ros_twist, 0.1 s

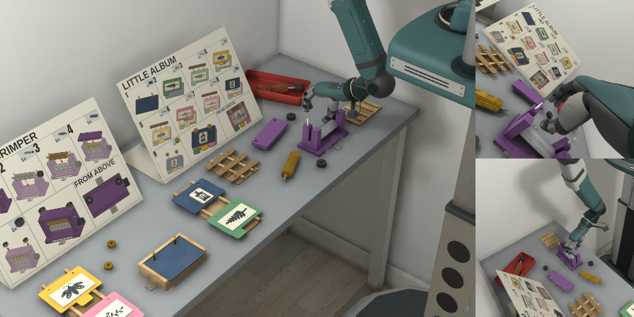R 426 43 121, 35 -2 -94, 93 15 35, 40, tips 15 19 125, 24 74 126, 7 74 125. Base. Camera -638 1428 1280, 56 -56 -61, -72 -70 -1

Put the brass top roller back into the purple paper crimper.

twist: {linear: {x: -0.021, y: 0.208, z: -0.026}, angular: {x: -0.01, y: 0.06, z: 0.54}}
gripper: {position: 0.040}
thumb: {thumb_x: 0.000, thumb_y: 0.000, thumb_z: 0.000}
index: {index_x: 0.000, index_y: 0.000, index_z: 0.000}
middle: {middle_x: 0.000, middle_y: 0.000, middle_z: 0.000}
cmd_vel: {linear: {x: 0.000, y: 0.000}, angular: {z: 0.00}}
